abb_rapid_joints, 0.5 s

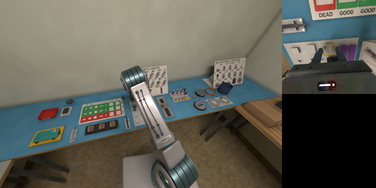R joints -25 51 -16 96 21 36 80, 588 128 33, 1 0 -100, 99 12 1, 46. Torso joints 581. Base. Camera 4 140 771, 71 -9 -70, -13 -99 0
MoveAbsJ [-25.1,50.9,-16.0,96.0,21.2,35.8,80.5], vmax, fine, tool0;
g_MoveTo 45.6;
Set_torso [580.7];
Set_base [0.0,0.0,0.0];

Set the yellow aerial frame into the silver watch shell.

MoveAbsJ [-20.0,49.9,-15.5,98.0,20.9,34.7,75.6], vmax, fine, tool0;
g_MoveTo 44.0;
Set_base [-0.2,0.0,0.0];
